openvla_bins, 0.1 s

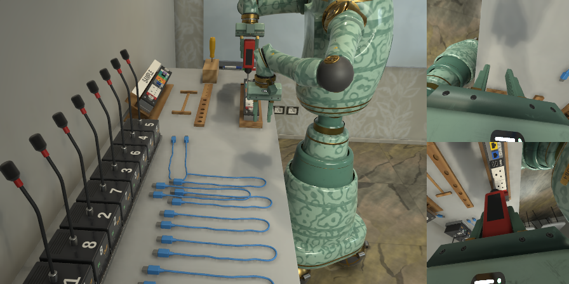R 139 -341 1570, -2 99 14, 100 3 -4, 42. L 166 -82 1364, -1 88 47, -100 -4 6, 35. Base. Camera 1474, 1 -88 -47

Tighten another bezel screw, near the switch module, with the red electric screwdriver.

127 139 110 128 129 129 74 128 128 128 128 128 128 82 128 128 128
